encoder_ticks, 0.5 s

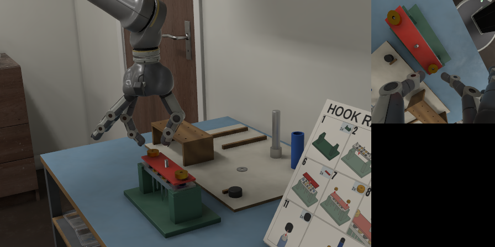R joints -45 60 -79 121 46 78 133, 496 -118 146, 0 -1 -100, -73 69 0, 37, tips 0 -31 176, 30 124 157, 0 29 178, -30 125 157. Torso joints 773. Base. Camera -24 -1138 540, 49 82 -31, 85 -53 -5
1538,2726,1150,3425,2567,2934,3559,37,0,-31,176,30,124,157,0,29,178,-30,125,157,773,0,0,2048

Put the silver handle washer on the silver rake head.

1538,2727,1151,3425,2567,2934,3560,152,0,-91,177,30,125,157,0,88,179,-30,125,157,773,0,0,2048
